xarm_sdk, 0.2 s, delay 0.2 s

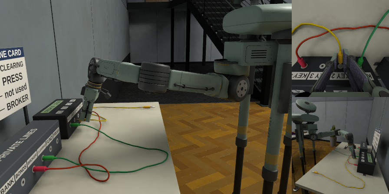R 845 -112 65, 32 -1 -95, 0 100 -1, 14. Base. Camera 567 922 417, 0 -97 -25, -100 1 -2
arm.set_servo_cartesian([845.1, -112.4, 64.9, -179.7, 18.4, -180.0])
arm.set_gripper_position(98)
base.move(0.0, 0.0, 0.0)

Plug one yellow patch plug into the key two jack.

arm.set_servo_cartesian([863.7, -112.4, 64.8, -180.0, 18.7, -180.6])
arm.set_gripper_position(0)
